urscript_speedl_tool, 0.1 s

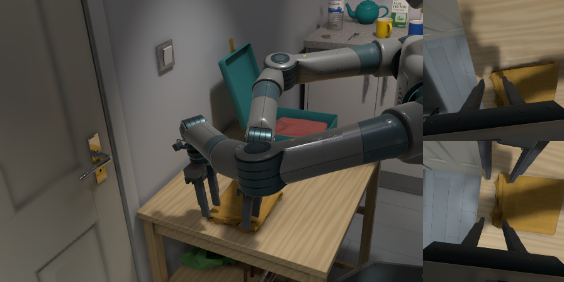R 55 805 1026, -11 99 6, 50 0 87, 52. L -59 806 1091, 10 99 -6, 50 0 87, 52. Base. Camera 858, -3 47 88, 100 7 0

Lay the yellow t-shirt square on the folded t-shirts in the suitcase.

speedl(in_tool([-0.002, 0.005, 0.020, 0.00, 0.00, 0.00]), a=5) # right
rq_move(145) # right
speedl(in_tool([0.002, 0.000, 0.020, -0.05, 0.01, 0.00]), a=5) # left
rq_move(146) # left
set_base([0.000, 0.000, 0.00])
